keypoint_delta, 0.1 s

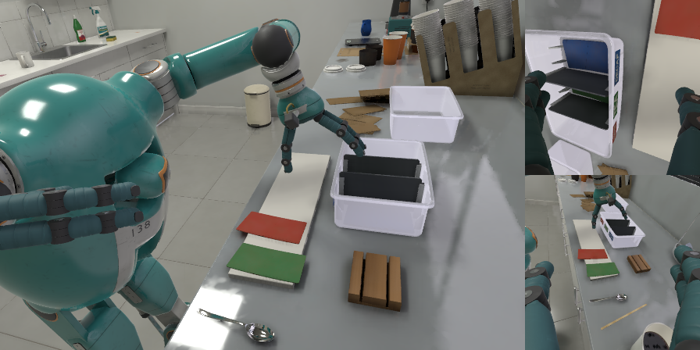R -191 188 293, 64 29 71, 77 -25 -58, 126, tips 0 -75 146, 12 74 147, -12 74 147. L 94 341 629, 37 92 -10, -87 38 30, 126, tips 0 79 143, 12 -77 145, -12 -78 145. Base. Camera 482, -4 51 86, 100 8 0

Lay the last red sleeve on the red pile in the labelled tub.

R500500500 L461511480488498503492511498t500500500i500500500m500500500 B500500500
